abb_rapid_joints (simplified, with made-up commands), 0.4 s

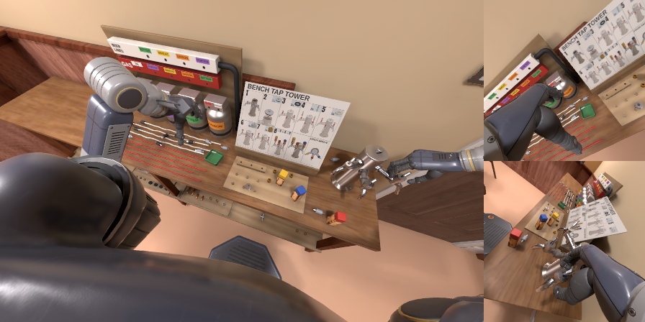R joints 58 79 -81 43 113 -92 -96, 519 -416 1001, 0 1 -100, 16 99 1, 42, tips 15 18 124, 23 75 126, 7 75 126, -10 40 66, -22 39 60. L joints 74 58 -49 129 61 -108 27, 382 294 1131, 0 0 -100, -100 0 0, 96, tips 15 12 123, 21 -106 124, 4 -106 125, -13 -107 122, -28 -104 102. Torso joints 657. Base. Camera 99 22 1504, 50 18 -85, 33 -94 0
T_ROB_R: MoveAbsJ [58.0,78.6,-80.8,43.0,112.8,-92.1,-96.4], v10, fine, tool0;
T_ROB_R: g_MoveTo 41.9;
T_ROB_R: Set_thumb [15.3,18.5,124.2];
T_ROB_R: Set_index [23.3,75.4,125.8];
T_ROB_R: Set_middle [6.7,75.3,125.6];
T_ROB_R: Set_ring [-10.0,40.4,66.2];
T_ROB_R: Set_little [-21.5,39.4,59.5];
T_ROB_L: MoveAbsJ [73.8,58.4,-49.2,129.5,60.6,-108.5,26.9], v10, fine, tool0;
T_ROB_L: g_MoveTo 96.0;
T_ROB_L: Set_thumb [15.0,12.0,123.1];
T_ROB_L: Set_index [21.1,-105.7,124.2];
T_ROB_L: Set_middle [4.0,-106.2,125.3];
T_ROB_L: Set_ring [-12.5,-106.9,121.5];
T_ROB_L: Set_little [-28.1,-104.4,102.2];
Set_torso [657.0];
Set_base [0.0,0.0,0.0];

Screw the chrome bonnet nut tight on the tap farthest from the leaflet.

T_ROB_R: MoveAbsJ [53.9,80.6,-83.4,36.9,114.7,-96.9,-105.8], v80, fine, tool0;
T_ROB_R: g_MoveTo 42.1;
T_ROB_R: Set_thumb [15.4,18.3,124.2];
T_ROB_R: Set_middle [6.8,74.6,125.8];
T_ROB_R: Set_ring [-10.0,40.5,66.4];
T_ROB_R: Set_little [-21.3,39.4,59.5];
T_ROB_L: MoveAbsJ [73.8,58.4,-49.2,129.5,60.7,-108.5,26.9], v10, fine, tool0;
Set_base [-0.1,0.0,0.0];
